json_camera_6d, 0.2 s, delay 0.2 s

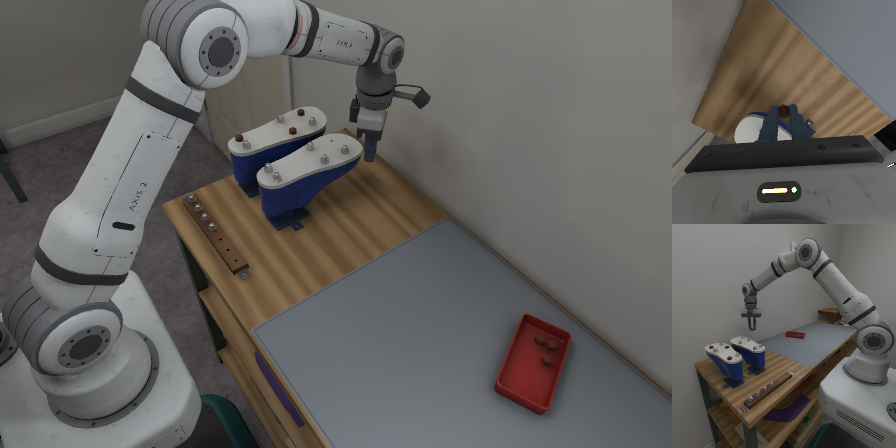R 71 -148 999, -2 68 73, -21 71 -67, 16. Base. Camera 810, 2 -69 -73
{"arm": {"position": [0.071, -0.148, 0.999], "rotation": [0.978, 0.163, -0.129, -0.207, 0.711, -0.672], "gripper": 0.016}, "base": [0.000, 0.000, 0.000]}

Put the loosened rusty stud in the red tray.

{"arm": {"position": [0.133, -0.077, 0.959], "rotation": [0.967, 0.196, -0.162, -0.254, 0.697, -0.670], "gripper": 0.000}, "base": [0.000, 0.000, 0.000]}
